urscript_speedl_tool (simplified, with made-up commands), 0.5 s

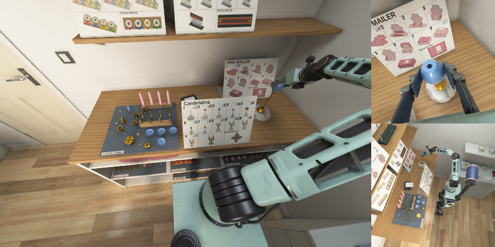R 559 448 631, 9 74 66, 99 -1 -12, 54. Base. Head -7 53. Camera 713, 0 80 60, 100 0 0

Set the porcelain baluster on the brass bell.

speedl(in_tool([-0.130, -0.004, 0.143, 0.00, 0.00, 0.00]), a=5)
rq_move(173)
set_base([0.000, 0.000, 0.000])
set_head([0.00, 0.00])
